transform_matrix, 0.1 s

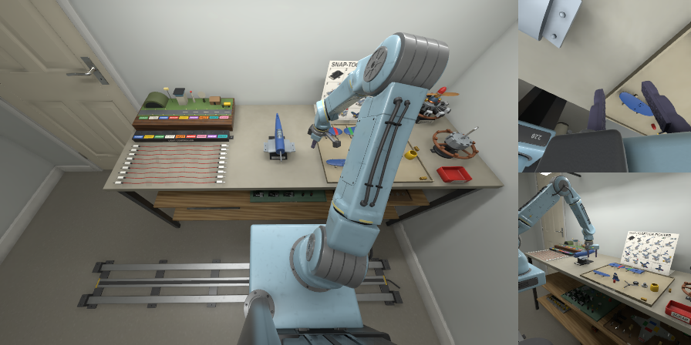R 542 -75 107, 0 0 -100, 79 -61 0, 48. Base. Camera 9 184 722, 53 0 -85, -1 -100 0
matrix: 0.614 0.789 -0.004 0.542 0.789 -0.614 -0.004 -0.075 -0.006 0.000 -1.000 0.107; gripper: 0.048
base: 0.000 0.000 0.000

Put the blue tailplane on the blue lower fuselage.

matrix: 0.484 0.875 -0.002 0.528 0.875 -0.484 -0.005 -0.106 -0.005 0.000 -1.000 0.095
